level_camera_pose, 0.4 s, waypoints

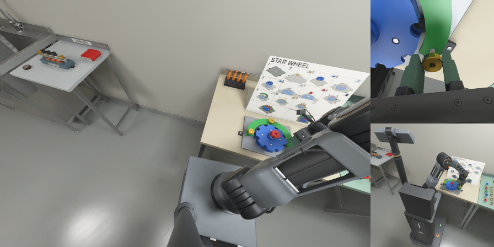R 529 558 228, 0 100 0, 96 0 29, 29. Base. Head 12 60. Camera 638, 0 87 50, 100 0 0
R632640307500600500596500529029 B500500500 E500500

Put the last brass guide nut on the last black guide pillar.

R632643307500600500596500529000
